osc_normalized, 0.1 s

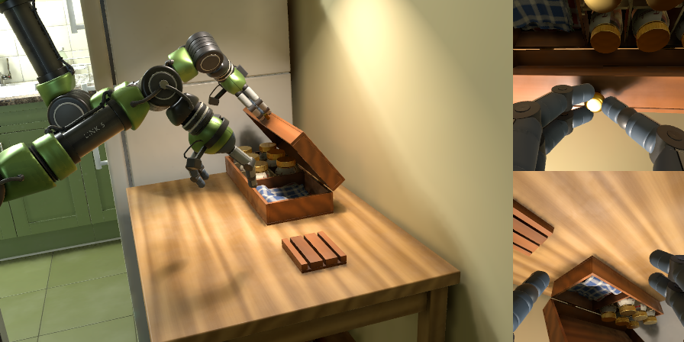R 466 -121 172, 26 34 -90, -79 62 0, 93, tips 0 -55 145, 12 54 146, -12 55 146. L 648 198 226, 62 -9 -78, 15 99 0, 6, tips 0 11 144, 12 -12 145, -12 -11 146. Base. Camera 263 -1073 522, 26 91 -33, 95 -29 -7

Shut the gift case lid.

[0.000, 0.000, 0.000, 0.000, 0.000, 0.000, -0.47, 0.000, 0.000, 0.000, 0.000, 0.000, 0.000, 0.000, 0.000, 0.000, -0.046, -0.001, -0.037, -0.010, -0.053, 0.001, 1.00, 0.000, 0.000, 0.000, 0.000, 0.000, 0.000, 0.000, 0.000, 0.000, 0.000, 0.000, 0.000]
